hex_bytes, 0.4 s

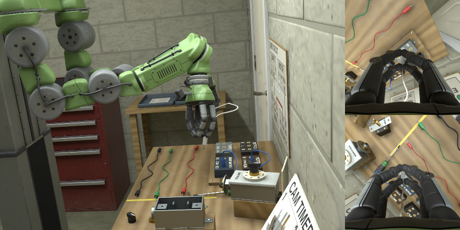R 51 376 1185, -5 95 -30, -63 20 75, 0, tips 18 -5 147, 18 5 147, -18 10 148, -18 -7 147. L 93 380 1423, 10 99 -12, 76 0 65, 0, tips 18 3 147, 18 -7 147, -18 -7 146, -18 9 147. Base. Camera 544, -3 25 97, 99 10 0

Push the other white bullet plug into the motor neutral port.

4056FD7116EC5ACA14FFF8008008008008008008008008008008008004EB9488097AD7C266DFF4800800800800800800800800800800800800800800800
